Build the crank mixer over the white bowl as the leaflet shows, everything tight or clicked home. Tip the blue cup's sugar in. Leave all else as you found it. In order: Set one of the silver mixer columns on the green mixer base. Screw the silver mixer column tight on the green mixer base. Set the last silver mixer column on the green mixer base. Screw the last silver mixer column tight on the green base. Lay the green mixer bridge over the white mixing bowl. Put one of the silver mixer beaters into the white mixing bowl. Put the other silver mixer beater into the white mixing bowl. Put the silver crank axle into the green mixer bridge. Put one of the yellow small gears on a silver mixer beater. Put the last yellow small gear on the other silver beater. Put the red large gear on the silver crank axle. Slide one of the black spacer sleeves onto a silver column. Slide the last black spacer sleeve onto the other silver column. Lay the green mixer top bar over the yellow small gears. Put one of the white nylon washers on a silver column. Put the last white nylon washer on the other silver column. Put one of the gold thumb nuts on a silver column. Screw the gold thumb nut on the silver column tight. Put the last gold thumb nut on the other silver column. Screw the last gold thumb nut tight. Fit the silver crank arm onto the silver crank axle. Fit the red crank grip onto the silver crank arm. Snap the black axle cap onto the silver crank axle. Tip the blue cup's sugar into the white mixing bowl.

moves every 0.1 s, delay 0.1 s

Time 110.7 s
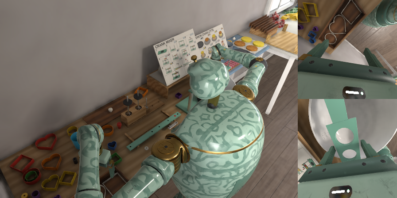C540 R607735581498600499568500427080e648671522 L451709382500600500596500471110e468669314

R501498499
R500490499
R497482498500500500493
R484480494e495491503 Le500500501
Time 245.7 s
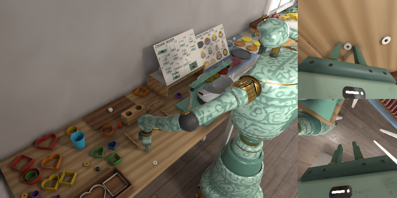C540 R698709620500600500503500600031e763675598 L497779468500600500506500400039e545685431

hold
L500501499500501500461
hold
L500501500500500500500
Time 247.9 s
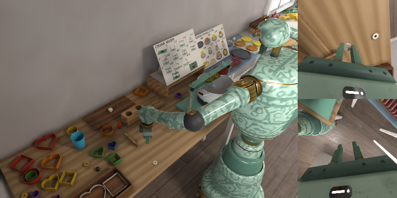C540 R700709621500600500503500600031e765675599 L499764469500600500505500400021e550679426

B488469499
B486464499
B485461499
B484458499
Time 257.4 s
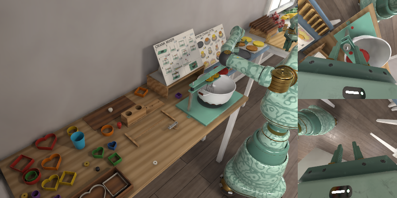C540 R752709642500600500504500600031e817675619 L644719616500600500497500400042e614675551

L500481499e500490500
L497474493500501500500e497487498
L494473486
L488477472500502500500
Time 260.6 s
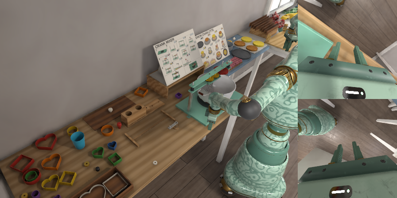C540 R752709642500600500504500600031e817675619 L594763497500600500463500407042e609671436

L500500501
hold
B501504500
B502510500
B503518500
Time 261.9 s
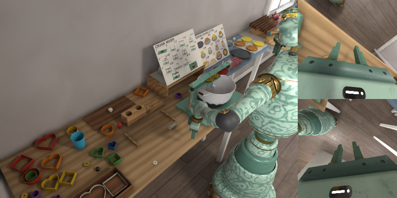C540 R723710622500600500505500600031e790675601 L564763478500600500463500407042e582671419

B510558499
B510558499
B510557499
B509556499
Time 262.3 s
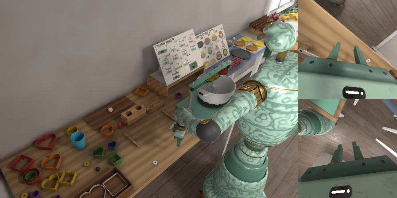C540 R701709607500600500505500600031e769675586 L542764464500600500463500407042e559671405

B509553499
B508549499
B507545500
B506539500
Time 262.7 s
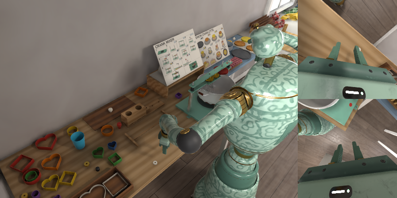C540 R682709594500600500505500600031e749675573 L522764451500600500462500407042e539671392

B505532499
B505525499
B504518500
B502511500
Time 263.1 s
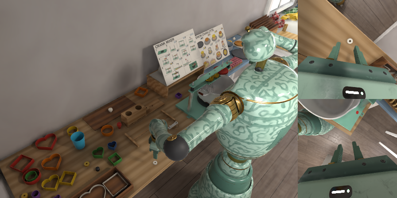C540 R671709587500600500505500600031e737675565 L512764444500600501462501407042e527671384

hold
hold
hold
hold
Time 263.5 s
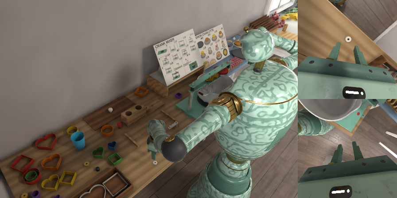C540 R669709586500600500505500600031e734675563 L510764443500600500462500407042e524671382

hold
hold
hold
hold
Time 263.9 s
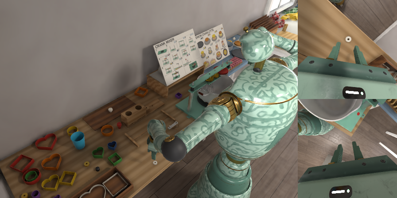C540 R669709586500600500505500600031e734675563 L510764443500600500462500407042e524671382

hold
L499507497
L499515494
L499516493500499500500
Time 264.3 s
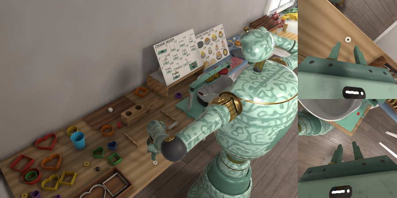C540 R669709586500600500505500600031e734675563 L510765443500600500462500407042e524672383

L498513494
L499507497
L500502499
hold
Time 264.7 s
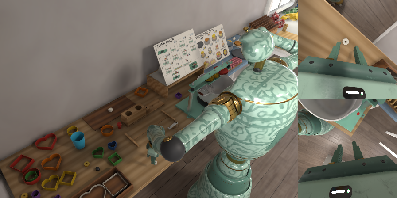C540 R669709586500600500505500600031e734675563 L509771440500600500463500407042e523673384

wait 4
L502507503500500500497
L503514506
L501517504
L501517501
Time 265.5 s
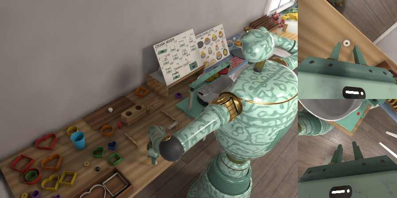C540 R669709586500600500505500600031e734675563 L509774442500600500463500407039e522675385

L501514500
L500510500
L500505500
hold
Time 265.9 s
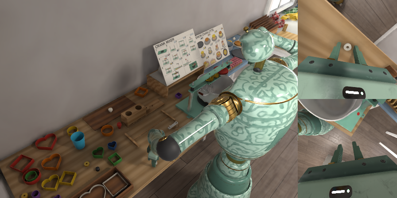C540 R669709586500600500505500600031e734675563 L509780442500600500463500407039e520678388

hold
L500500500500500500461
hold
hold
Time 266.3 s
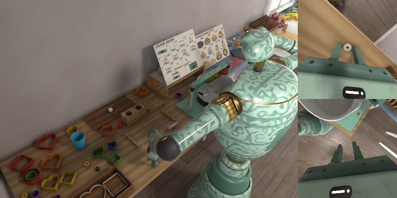C540 R669709586500600500505500600031e734675563 L510780442500600500463500407023e520678388

hold
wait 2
L500492500
L502482503
L507474513
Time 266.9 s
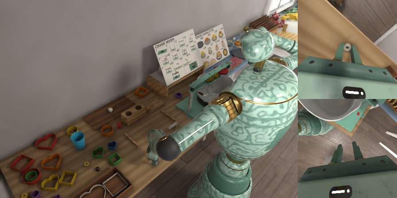C540 R669709586500600500505500600031e734675563 L510779442500600500463500407022e520678388

L512471523
L517471532499499500500
L519472538
L520473539500499500500
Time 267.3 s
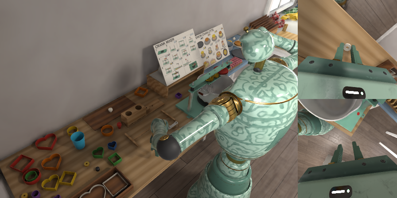C540 R669709586500600500505500600031e734675563 L514767451500600500464500407022e519677388

L521473539
L522473540500499499500
L521473540500499499500e482510538
L521474540500499500500
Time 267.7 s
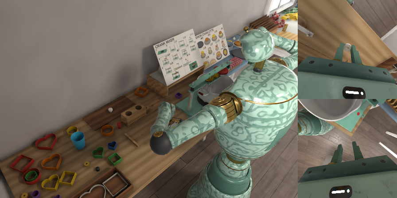C540 R669709586500600500505500600031e734675563 L523755469500600500465500406022e512683400

L521474539500499500500
L521473539
L521473539501499500500
L521473540501499500500
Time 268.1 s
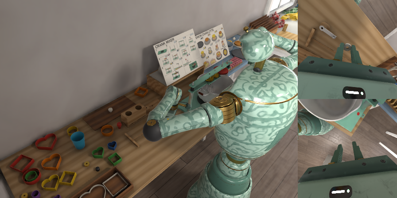C540 R669709586500600500505500600031e734675563 L533743486500600499466499406022e505686420

L521474539
L521474539500499499500
L521473539
L521473539501499500500
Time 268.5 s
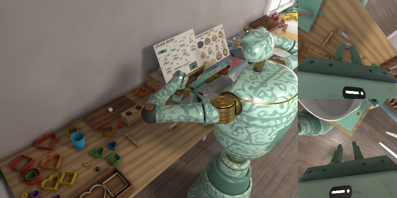C540 R669709586500600500505500600031e734675563 L542731504500600499468499405022e503683443

L521473539
L521474539500499500500
L521474539
L521474539501499500500
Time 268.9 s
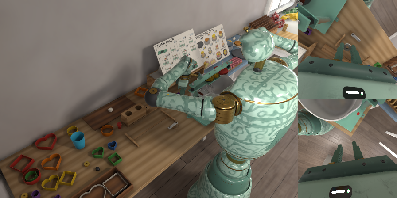C540 R669709586500600500505500600031e734675563 L550720519500600499469499405022e508676465

L521476539e523486540
L520486538
L519496535501499500500
L514502525
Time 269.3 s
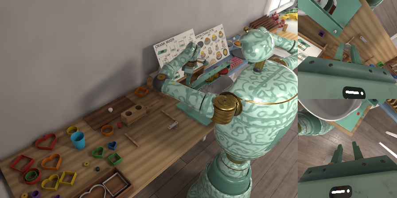C540 R669710586500600500505500600031e734675563 L560710539500600499470499405022e517670483

L508506515
L503505506
hold
hold
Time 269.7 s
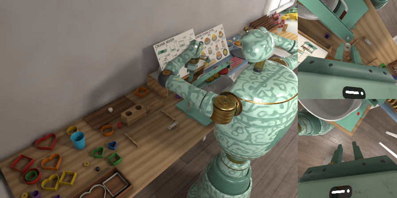C540 R669709586500600500505500600031e734675563 L564711547500600499471499404022e523670489

hold
hold
hold
L507500498
L514501497
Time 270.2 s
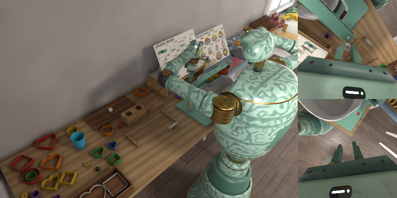C540 R669709586500600500505500600031e734675563 L565711547500600500471500404022e522670489

L513504497
L508506498
L503505499
hold
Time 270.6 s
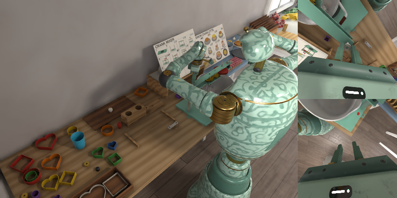C540 R669709586500600500505500600031e734675563 L569713546500600500471500404022e524671491

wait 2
L500500499
hold
L501503499
L501506499
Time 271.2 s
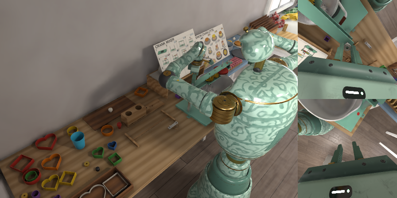C540 R669709586500600500505500600031e734675563 L569714546500600500471500404022e524672491

hold
L500501499
hold
hold
L500505500
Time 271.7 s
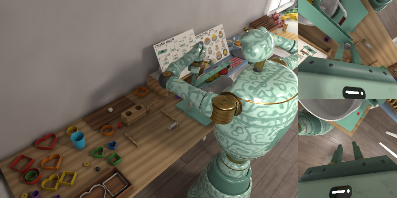C540 R669709586500600500505500600031e734675563 L569715546500600500471500404022e524673491

L500510499
L500510499
L500508500
hold
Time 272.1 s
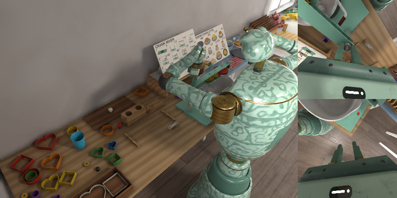C540 R669709586500600500505500600031e734675563 L569719546500600500471500404022e524675491

L501501499
hold
hold
L500500499500500500520
